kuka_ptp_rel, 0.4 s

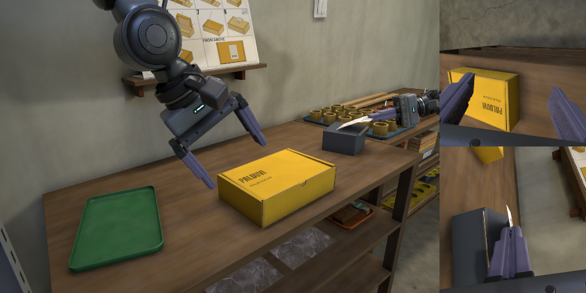R joints 15 62 -90 97 25 33 134, 286 -173 122, 43 88 -21, 23 12 97, 0. L joints 47 123 -118 125 -29 19 78, 21 432 215, 0 -50 -86, 0 86 -50, 94. Torso joints 594. Base. Camera -347 581 390, 88 -31 -36, -35 -93 -7

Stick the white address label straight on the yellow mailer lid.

R: PTP_REL {A1 -2.37, A2 -2.58, A3 -0.91, A4 10.22, A5 1.62, A6 -12.20, A7 -6.08}
R: GRIP(0.0)
L: PTP_REL {A1 0.04, A2 -0.06, A3 -0.06, A4 0.01, A5 0.04, A6 -0.05, A7 0.03}
